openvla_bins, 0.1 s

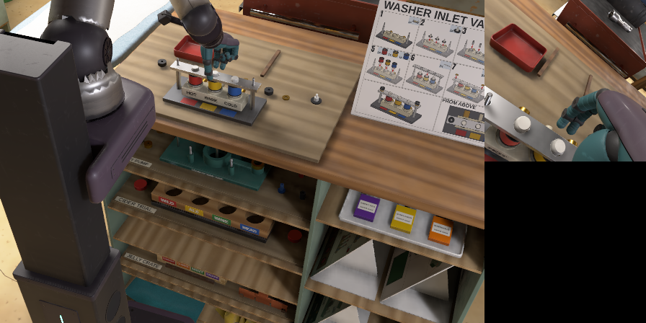R -69 -230 1505, -3 73 68, 38 -62 68, 41, tips 15 18 124, 24 74 126, 6 75 125, -10 40 67, -22 40 59. Base. Camera 1856, 3 -73 -68

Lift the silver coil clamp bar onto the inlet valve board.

128 129 129 128 128 128 88 128 129 128 128 125 128 128 126 128 128 128 128 128 128 128 128 128 128
